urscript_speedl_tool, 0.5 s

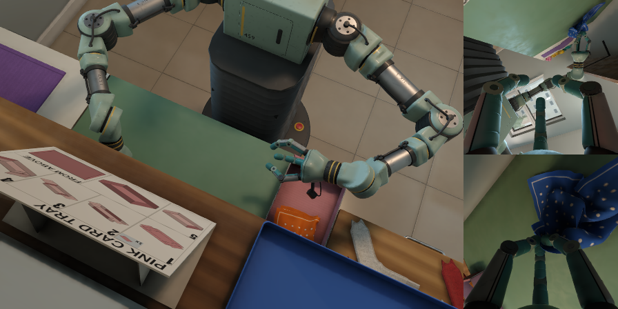R -287 1103 357, 3 87 -49, -5 49 87, 0, tips 0 -8 147, 8 4 147, -5 2 147. L 151 1003 419, -85 34 40, -42 0 -91, 44, tips 0 30 147, 26 -15 147, -26 -15 146. Base. Camera 1191, 3 92 39, 100 -3 0

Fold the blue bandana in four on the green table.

speedl(in_tool([0.002, -0.003, 0.002, 0.00, 0.00, 0.00]), a=5) # right
rq_move(194) # right
set_thumb([0.000, 0.000, 0.000]) # right
set_index([0.000, 0.000, 0.000]) # right
set_middle([0.000, 0.000, 0.000]) # right
speedl(in_tool([0.000, 0.000, 0.000, 0.00, 0.00, 0.00]), a=5) # left
rq_move(176) # left
set_thumb([0.000, 0.000, 0.000]) # left
set_index([0.000, 0.000, 0.000]) # left
set_middle([0.000, 0.000, 0.000]) # left
set_base([0.000, 0.000, 0.000])
